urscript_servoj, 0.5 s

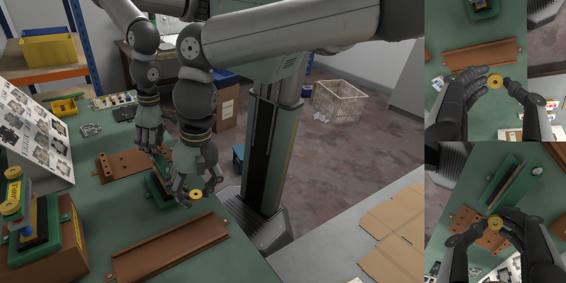R joints 103 14 -108 106 -72 6 153, 468 -16 139, 4 1 -100, 88 48 4, 23, tips 0 -21 145, 23 14 145, 0 20 147, -23 13 145. L joints 116 44 -120 109 -71 12 125, 514 246 178, 3 -1 -100, -88 47 -3, 26, tips 0 22 145, 23 -20 147, 0 -21 147, -23 -20 147. Torso joints 742. Base. Camera 750 564 600, -54 -61 -58, -75 66 0
servoj([1.8031, 0.2414, -1.8768, 1.8498, -1.2577, 0.1094, 2.6722]) # right
rq_move(208) # right
set_thumb([0.000, -0.021, 0.145]) # right
set_index([0.023, 0.014, 0.145]) # right
set_middle([0.000, 0.020, 0.147]) # right
set_ring([-0.023, 0.013, 0.145]) # right
servoj([2.0268, 0.7608, -2.1026, 1.9097, -1.2470, 0.2134, 2.1895]) # left
rq_move(203) # left
set_thumb([0.000, 0.022, 0.145]) # left
set_index([0.023, -0.020, 0.147]) # left
set_middle([0.000, -0.021, 0.147]) # left
set_ring([-0.023, -0.020, 0.147]) # left
set_torso([0.742])
set_base([0.000, 0.000, 0.0000])

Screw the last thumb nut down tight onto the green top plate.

servoj([1.8020, 0.2400, -1.8763, 1.8490, -1.2591, 0.1055, 2.7115]) # right
rq_move(201) # right
set_thumb([0.000, -0.022, 0.145]) # right
set_index([0.023, 0.015, 0.145]) # right
set_middle([0.000, 0.023, 0.147]) # right
set_ring([-0.023, 0.014, 0.145]) # right
rq_move(211) # left
set_thumb([0.000, 0.021, 0.145]) # left
set_index([0.023, -0.019, 0.147]) # left
set_middle([0.000, -0.019, 0.146]) # left
set_base([0.000, 0.000, -0.0003])
